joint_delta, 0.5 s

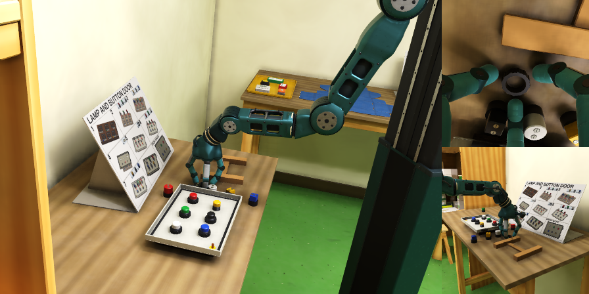R joints 30 13 71 -13 -46 -159, 448 -238 15, 0 0 -100, -70 71 0, 43, tips 0 -30 152, 26 15 152, -26 15 152. Torso joints 844. Base. Camera 826 912 696, -31 -85 -42, -95 30 9

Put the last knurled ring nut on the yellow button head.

R501501503502491500470t500515500i487493500m513493500 B500500500
